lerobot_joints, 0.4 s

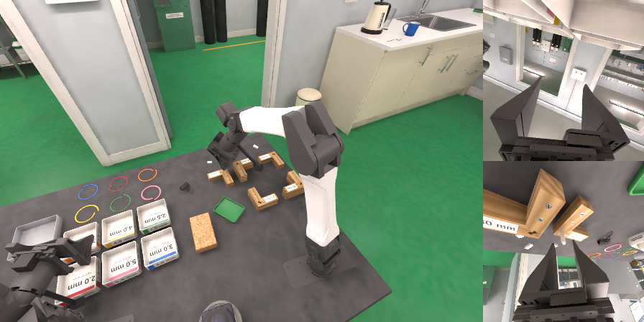R joints 18 22 94 38 72 -29, 465 -132 56, 30 42 -86, -79 61 2, 32. L joints -43 -85 174 14 35 -8, 272 312 109, 97 -22 -13, 21 98 -5, 75. Camera -83 -24 647, 67 -21 -72, -30 -96 0
{"right_j1.pos": 18.5, "right_j2.pos": 22.5, "right_j3.pos": 94.4, "right_j4.pos": 37.5, "right_j5.pos": 72.5, "right_j6.pos": -29.5, "right_grip.pos": 43, "left_j1.pos": -43.0, "left_j2.pos": -84.9, "left_j3.pos": 174.0, "left_j4.pos": 14.4, "left_j5.pos": 35.0, "left_j6.pos": -8.2, "left_grip.pos": 100}

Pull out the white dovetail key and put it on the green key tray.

{"right_j1.pos": 19.2, "right_j2.pos": 24.0, "right_j3.pos": 96.9, "right_j4.pos": 34.0, "right_j5.pos": 73.3, "right_j6.pos": -30.9, "right_grip.pos": 43, "left_j1.pos": -43.0, "left_j2.pos": -84.9, "left_j3.pos": 174.0, "left_j4.pos": 14.4, "left_j5.pos": 35.0, "left_j6.pos": -8.2, "left_grip.pos": 100}
